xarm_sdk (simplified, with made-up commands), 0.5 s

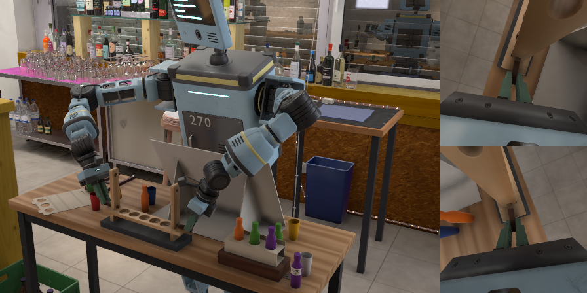R 466 -214 78, 7 49 -87, 99 -14 0, 10. L 474 145 76, 4 -43 -90, -99 -10 0, 10. Base. Camera 1643 918 791, -83 -47 -31, -50 87 1
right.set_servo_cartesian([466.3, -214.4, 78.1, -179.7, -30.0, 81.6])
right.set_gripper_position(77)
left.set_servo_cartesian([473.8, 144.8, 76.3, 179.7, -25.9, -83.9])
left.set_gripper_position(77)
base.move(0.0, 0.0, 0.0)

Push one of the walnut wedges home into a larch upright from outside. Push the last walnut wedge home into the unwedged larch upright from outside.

right.set_servo_cartesian([467.5, -209.9, 78.7, -179.8, -30.0, 81.7])
right.set_gripper_position(0)
left.set_servo_cartesian([474.1, 140.1, 77.2, 179.9, -26.0, -84.0])
left.set_gripper_position(0)
base.move(-0.1, -0.2, 0.0)
